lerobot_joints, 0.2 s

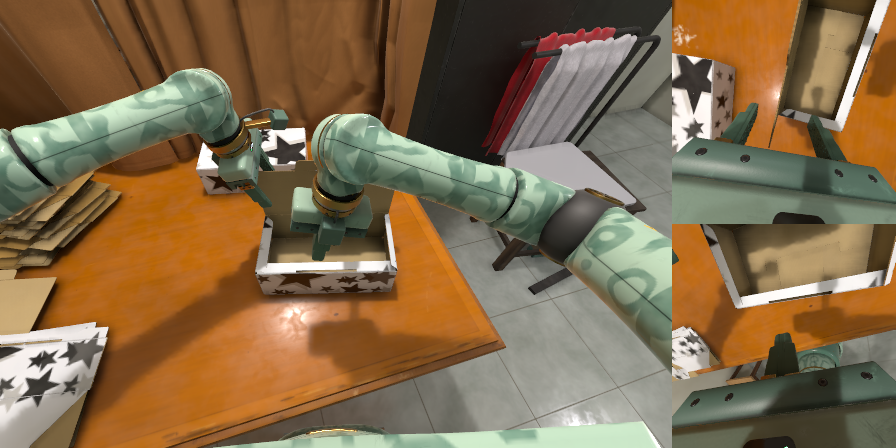R joints 67 17 -71 102 109 -113 116, 401 12 211, -8 22 -97, -1 -97 -22, 0. L joints 81 31 -81 86 103 -87 -14, 557 112 219, 16 -25 -96, -99 2 -17, 70. Torso joints 365. Base. Head -3 53. Camera 131 -4 643, 60 -3 -80, -5 -100 0
{"right_j1.pos": 66.7, "right_j2.pos": 16.6, "right_j3.pos": -70.8, "right_j4.pos": 102.0, "right_j5.pos": 108.5, "right_j6.pos": -113.3, "right_j7.pos": 115.6, "right_grip.pos": 0, "left_j1.pos": 80.6, "left_j2.pos": 31.0, "left_j3.pos": -81.2, "left_j4.pos": 85.6, "left_j5.pos": 103.4, "left_j6.pos": -86.5, "left_j7.pos": -13.9, "left_grip.pos": 64, "t1.pos": 365.0, "forward.pos": 0.0, "left.pos": 0.0, "turn_left.pos": 0.0, "pan.pos": -2.9, "tilt.pos": 52.7}

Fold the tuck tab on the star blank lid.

{"right_j1.pos": 66.7, "right_j2.pos": 16.6, "right_j3.pos": -70.8, "right_j4.pos": 102.0, "right_j5.pos": 108.5, "right_j6.pos": -113.3, "right_j7.pos": 115.6, "right_grip.pos": 0, "left_j1.pos": 80.6, "left_j2.pos": 31.1, "left_j3.pos": -81.3, "left_j4.pos": 85.8, "left_j5.pos": 103.3, "left_j6.pos": -86.5, "left_j7.pos": -13.8, "left_grip.pos": 64, "t1.pos": 365.0, "forward.pos": -0.1, "left.pos": 0.1, "turn_left.pos": 0.0, "pan.pos": -2.9, "tilt.pos": 52.7}
